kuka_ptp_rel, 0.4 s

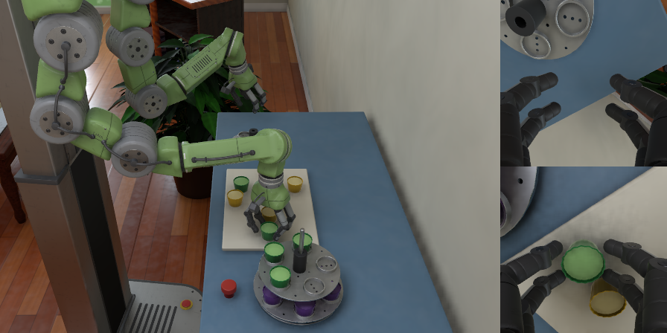R joints -16 -18 58 53 143 113 2, 456 -90 41, 0 0 -100, -92 39 0, 42, tips 18 -29 146, 18 29 146, -18 29 146, -18 -29 146. L joints 42 -13 9 119 137 118 60, 344 452 111, 21 27 -94, -79 61 0, 54, tips 19 35 147, 18 -35 147, -18 -34 147, -18 34 147. Torso joints 817. Base. Camera 518 -1054 919, -9 81 -58, 99 12 0

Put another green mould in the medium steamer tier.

R: PTP_REL {A1 0.10, A2 0.19, A3 -0.19, A4 -0.13, A5 0.10, A6 -0.17, A7 -0.01}
R: GRIP(32.2)
R: SET_thumb({thumb_x 0.0, thumb_y 3.8, thumb_z 0.1})
R: SET_index({index_x 0.0, index_y -6.5, index_z 0.1})
R: SET_middle({middle_x 0.0, middle_y -4.5, middle_z 0.1})
R: SET_ring({ring_x 0.0, ring_y 3.8, ring_z 0.1})
L: GRIP(53.5)
